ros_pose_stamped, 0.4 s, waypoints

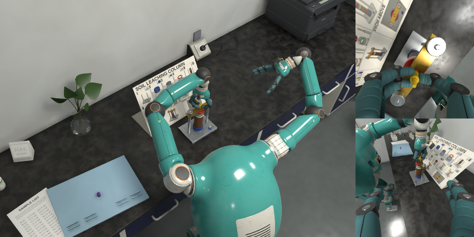R 414 -379 1146, 9 83 -55, 100 -8 4, 126, tips 0 -75 146, 12 74 147, -12 74 147. L 486 -71 1005, 2 -1 -100, -73 -69 0, 4, tips 0 13 128, 12 -8 129, -12 -7 129. Base. Camera -676 599 2467, 59 -28 -76, -40 -92 2
right_pose: {position: {x: 0.4145, y: -0.3788, z: 1.1459}, orientation: {x: -0.641, y: -0.602, z: -0.362, w: 0.310}}
right_gripper: {position: 0.1261}
right_thumb: {thumb_x: 0.0000, thumb_y: -0.0749, thumb_z: 0.1456}
right_index: {index_x: 0.0115, index_y: 0.0736, index_z: 0.1467}
right_middle: {middle_x: -0.0115, middle_y: 0.0736, middle_z: 0.1467}
left_pose: {position: {x: 0.4855, y: -0.0707, z: 1.0053}, orientation: {x: 0.918, y: -0.396, z: 0.010, w: 0.002}}
left_gripper: {position: 0.0036}
left_thumb: {thumb_x: 0.0000, thumb_y: 0.0132, thumb_z: 0.1277}
left_index: {index_x: 0.0115, index_y: -0.0083, index_z: 0.1289}
left_middle: {middle_x: -0.0115, middle_y: -0.0067, middle_z: 0.1286}
base: {forward: 0.0000, left: 0.0000, turn_left: 0.000}

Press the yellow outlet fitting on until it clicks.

right_pose: {position: {x: 0.4166, y: -0.3793, z: 1.1454}, orientation: {x: -0.641, y: -0.601, z: -0.361, w: 0.310}}
left_pose: {position: {x: 0.4873, y: -0.0706, z: 0.9990}, orientation: {x: 0.919, y: -0.395, z: 0.005, w: 0.001}}
left_gripper: {position: 0.0000}
left_thumb: {thumb_x: 0.0000, thumb_y: -0.0037, thumb_z: 0.1168}
left_index: {index_x: 0.0115, index_y: 0.0058, index_z: 0.1211}
left_middle: {middle_x: -0.0115, middle_y: 0.0057, middle_z: 0.1214}
base: {forward: 0.0002, left: -0.0002, turn_left: -0.001}
